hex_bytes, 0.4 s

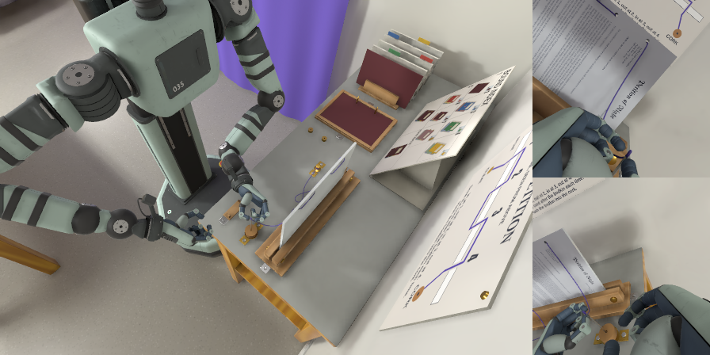R -150 729 298, 67 36 65, 59 27 -76, 10, tips 15 23 90, 14 56 92, 6 37 62, -9 33 56. L -39 772 311, -19 0 -98, -98 -3 19, 5, tips 14 -27 90, 15 -52 92, 5 -37 62, -9 -34 56. Base. Camera 1620, 0 86 51, 100 0 0

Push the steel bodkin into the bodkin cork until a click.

800800800800800800DEC800800800800800800800800800800800800800800800800800800FFF8017F480180B854804800800800800800800800800800
